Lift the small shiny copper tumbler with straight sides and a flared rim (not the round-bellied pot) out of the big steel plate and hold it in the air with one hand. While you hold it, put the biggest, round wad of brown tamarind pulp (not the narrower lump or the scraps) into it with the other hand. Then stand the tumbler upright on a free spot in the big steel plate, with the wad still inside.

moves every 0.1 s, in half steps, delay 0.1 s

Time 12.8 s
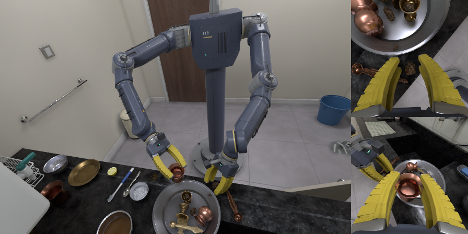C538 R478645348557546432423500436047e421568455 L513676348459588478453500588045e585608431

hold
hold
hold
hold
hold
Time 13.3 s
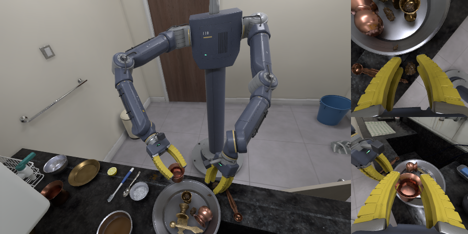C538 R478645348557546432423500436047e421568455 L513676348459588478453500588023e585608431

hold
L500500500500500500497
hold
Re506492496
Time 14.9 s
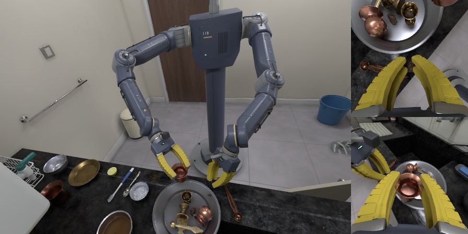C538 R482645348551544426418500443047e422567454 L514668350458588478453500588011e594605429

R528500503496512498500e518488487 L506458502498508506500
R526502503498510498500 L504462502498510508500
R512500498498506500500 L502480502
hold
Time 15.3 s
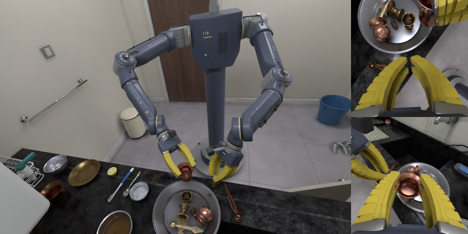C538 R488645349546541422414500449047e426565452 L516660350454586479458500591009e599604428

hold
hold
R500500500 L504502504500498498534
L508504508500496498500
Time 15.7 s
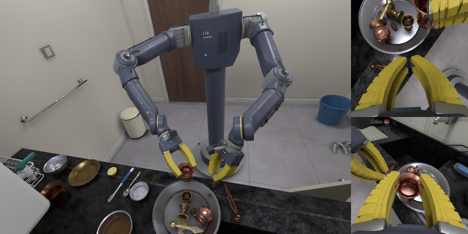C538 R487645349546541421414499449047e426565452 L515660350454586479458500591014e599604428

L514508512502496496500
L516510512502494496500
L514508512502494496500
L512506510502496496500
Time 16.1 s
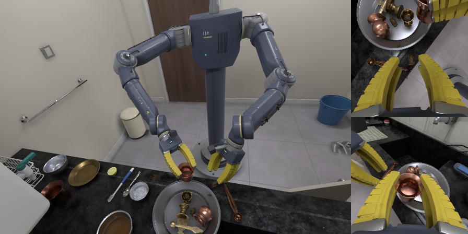C538 R487645349546541421414499449047e426565452 L518661353457587478454500589045e604605428

L508502506
L502500502
hold
hold
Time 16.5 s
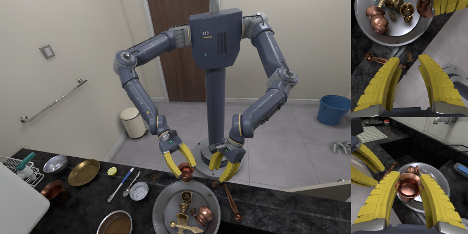C538 R487645349546541421414499449047e426565452 L519662354458588478453500588045e605605428

R496502500498502498500 L494510496500500500490
R488504498494506498500e490520508 L488524494
R478508497490510496500e480538515 L480544489
R472510497488512492500e475550521 L476552487
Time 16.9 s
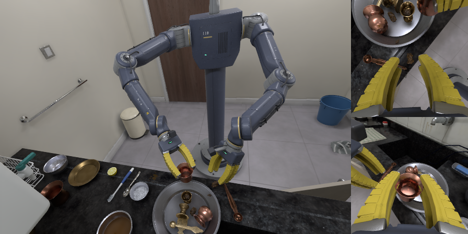C538 R485646348543538418412499453047e424569453 L517667352458588478453500588044e600607429

R476510497488510492500e477546519 L476548489
R482506497490506496500e484536516 L482536491498498498500
R492502500494504498500e492518508 L488526492
Re496506504 L490520494
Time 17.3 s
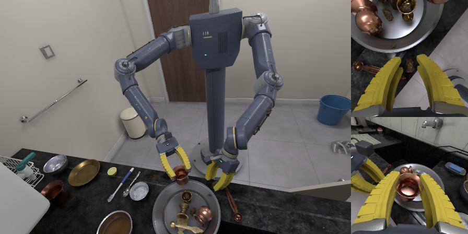C538 R481647348540531414409500458047e420576456 L513675350459588478453500588036e589608431

L494512496
hold
L500502500
L500502500500500500471
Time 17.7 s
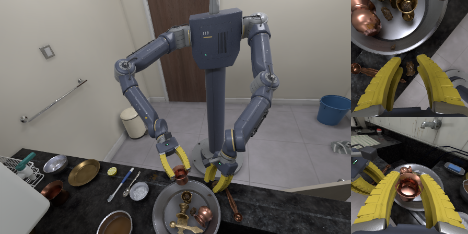C538 R481647348540531414409500458047e420576456 L512676350459588477453501588036e587608431

hold
hold
hold
hold
hold
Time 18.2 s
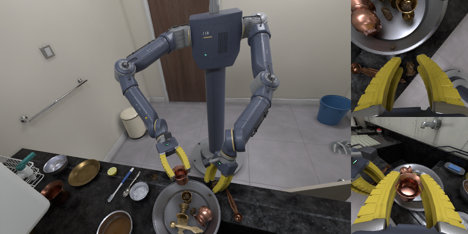C538 R481647348540531414409500458047e420576456 L512676350459588478453500588030e587608431

hold
hold
L500500500500500500497
hold
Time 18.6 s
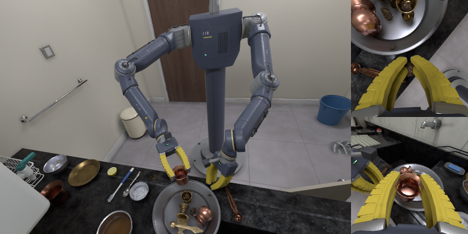C538 R481647348540531414409500458047e420576456 L512676350459588478453500588005e587608431

hold
hold
L500498500
L500488498
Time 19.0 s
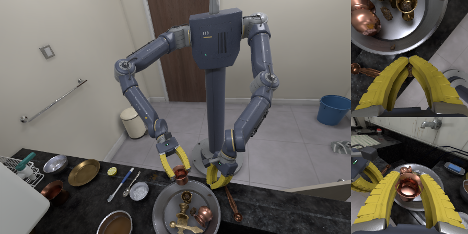C538 R481647348540531414409500458047e420576456 L512676350459589478453500588000e587608431

L498474496
L496452492
L496434490
L494422488
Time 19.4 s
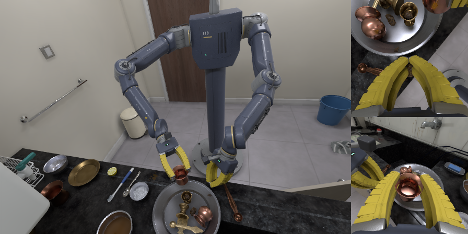C538 R481647348540531414409500458047e420576456 L512667348459588478452500588000e589604429

L490418490500500502500
L482420493498502506500
L474420497496502510500
L456420505494504514500
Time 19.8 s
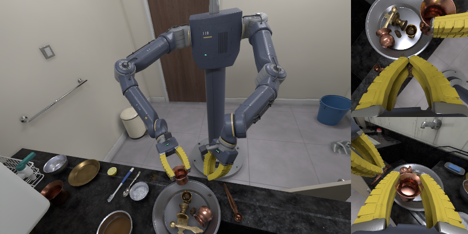C538 R481647348540531414409500458047e420576456 L508650347456586476453500588000e591596426

L440418514491504520500
L429422520489506524500
L429430520487506524500e498512504
L434452514489504520500
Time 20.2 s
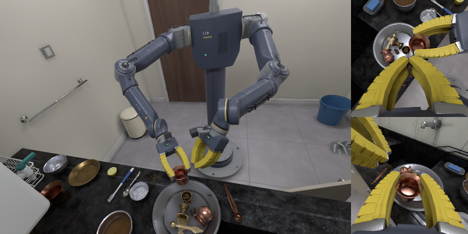C538 R481647348540531414409500458047e420576456 L493633351441576472457500590000e591595426

L440472506494504516500
L450498497496502512500
L458518489
L464528485
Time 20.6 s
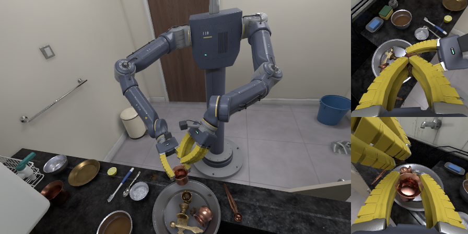C538 R481647348540531414409500458047e420576456 L484632350436571471458500591000e583596428

L466528485
L472526487
L478520491
L488510496
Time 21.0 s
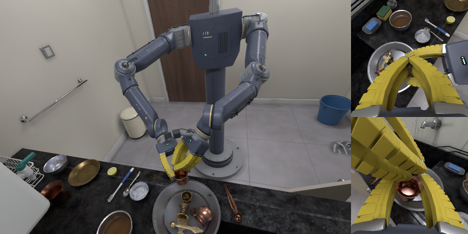C538 R481647348540531414409500458047e420576456 L478638348436571471458500591000e572594431

hold
hold
hold
L500502500500500500523
hold
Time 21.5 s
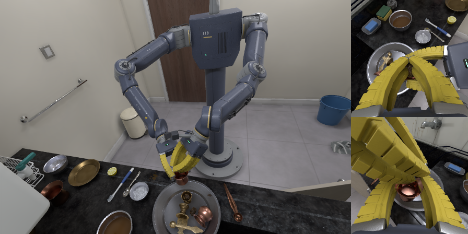C538 R481647348540531414409500458047e420576456 L478638347436571470458500591000e571594431

L500500500
hold
hold
hold
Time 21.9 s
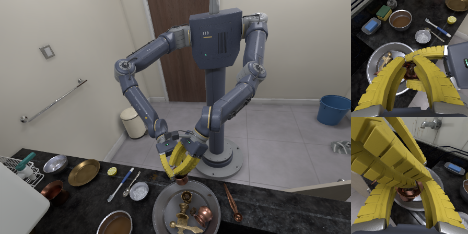C538 R481647348540531414409500458047e420576456 L478638347436571470458500591030e571594431

L502498500
L506490502
L516480506
L534464511
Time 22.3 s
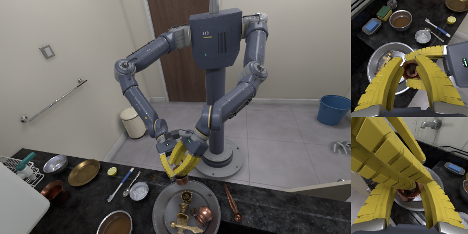C538 R481647348540531414409500458047e420576456 L479636348436571470458500591030e574595430

L556454512500498500506
R498500498500504500500 L580462504502494496500
R496498494500510500500 L596478497506490494513
R494498490502518500500e514490488 L604488487506488492500
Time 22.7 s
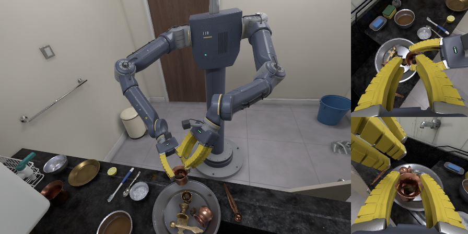C538 R481647347537531412408500461047e421576456 L494629349439573468453500589032e593595426

R490496486502526500500e516492486 L606492485506488492518e580496492
R486498484502532500500e520496485 L607492483506488492500e576494494
R485498480502536500500e525502483 L606494485508488492506e574490496
R485498480502538500500e527510483 L607492483506488490500e572484498
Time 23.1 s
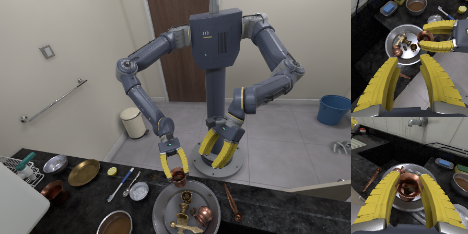C538 R478647344518532407402501481047e425575453 L516627346447577466446499584058e610594424

R485498482502538500500e529516483 L606494485506488490506
R483498481502540500500e533514481 L606494485506488492500
R483498481502540500500 L604494485506486492505
R485498480502538500500 L596494487506488492500
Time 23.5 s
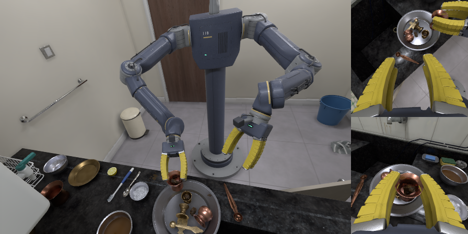C538 R474646340490534406401501511047e431578449 L541626342456582464437500577071e625591425

R485498482502538500500 L584494488506490492500
R485498482502538500500 L562496490504492494500
R487498482502538500500 L538498495
R485498482502540498500 L518500497500498498500
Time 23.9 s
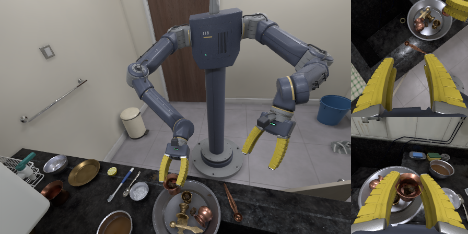C538 R471646336466536413407501537047e441581444 L553625341460584464433500575071e632588426

R485498482502540498500e565514474
R485496482502538500500
R485496482502538500500
R487496482502538500500
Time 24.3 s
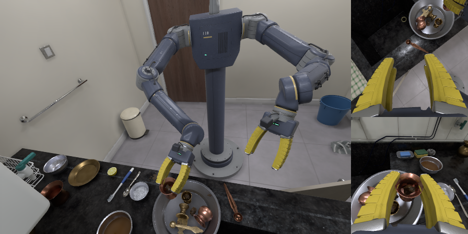C538 R468646332446537424419501558047e454584439 L553625341460584464433500574071e633588426

R486502484502536500500
R490522488502528500500
R494544494500518500500
R498544498
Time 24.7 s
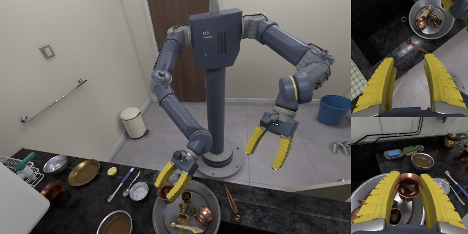C538 R465650330432539437432500573047e469591436 L553625340460584464433500574071e633588426

R500534498498502500500
R500518498 L500498502
R500506500500500500500
L500500500
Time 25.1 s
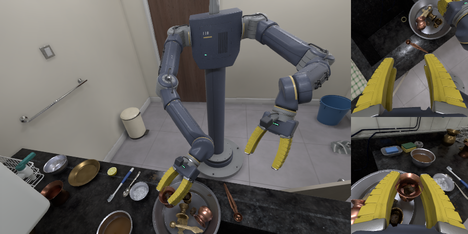C538 R466655330432538438433500574047e472595437 L553625341460584464433500574071e633588426

hold
hold
hold
R502512500500502500500
R502524500500506500500
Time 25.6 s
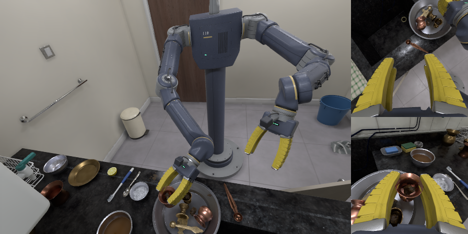C538 R465655330431538438433500574047e473596437 L553625341460584464433500574071e633588426

R504536502500508500500
R506540502502508500500
R506534500
R508524498500502500500
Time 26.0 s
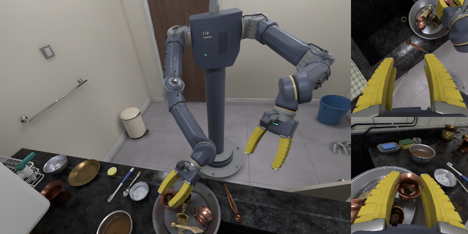C538 R466662330428539442437500578047e483603438 L553625341460584464433500574071e633588426

R504516498
R506514498500500500511
R502508498
hold
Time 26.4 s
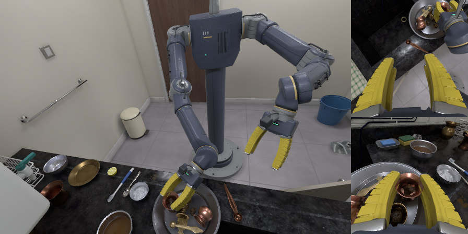C538 R467665330428539443438500578047e489606439 L553625341460584464433500574071e633588426

hold
hold
hold
R502500502
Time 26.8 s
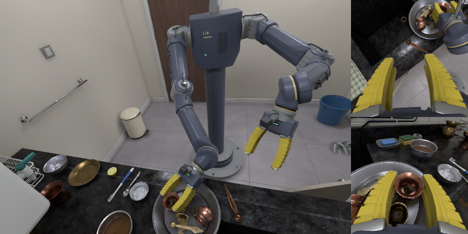C538 R467666329428539442437500578059e489606439 L553625341460584464433500574071e633588426

R508496506
R516492512
R527484521
R537478529e458468491
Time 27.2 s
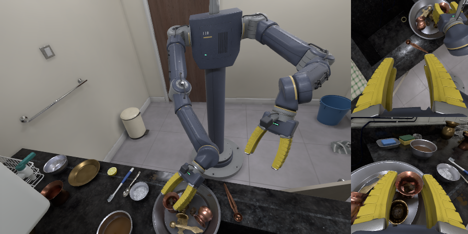C538 R470664332428539442437500578059e484604438 L553625341460584464433500574071e633588426

R541474533502500498500
R541470533504500494500
R541458535510500486500
R541444539517498480516
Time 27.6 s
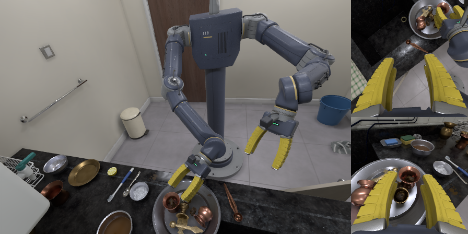C538 R478659338430542442437500577059e474596437 L553625341460584464433500574071e633588426

R537440543521492479500
R531440549523484479533
R525444551523480481500e420440510
R522446553521478481532e426442514
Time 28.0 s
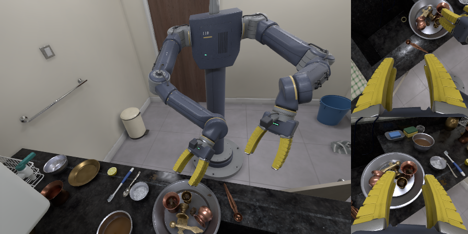C538 R486647348442559444430499571080e458584438 L553625341460584464433500574071e633588426

R523452549519480483500
R519458543518484485511
R515470528514488488500
R509484518508492492500
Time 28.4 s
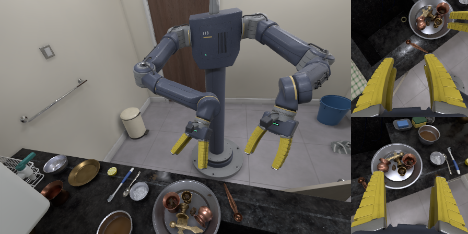C538 R490636358458572445420500561110e447576440 L553625341460584464433500574071e633588426

R506492508504496496500
hold
R500500500
hold
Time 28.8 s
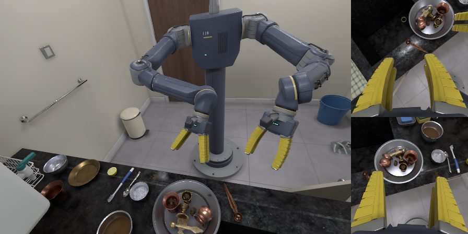C538 R491635359460574446419500559110e446575441 L553625341460584464433500574071e633588426

hold
hold
hold
hold
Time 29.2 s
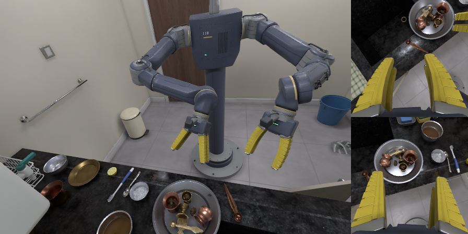C538 R491635359460574446419500559110e446575441 L553625341460584464433500574071e633588426

hold
hold
hold
hold
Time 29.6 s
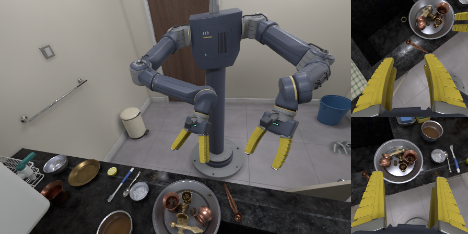C538 R491635359460574446419500559110e446575441 L553625341460584464433500574071e633588426

done
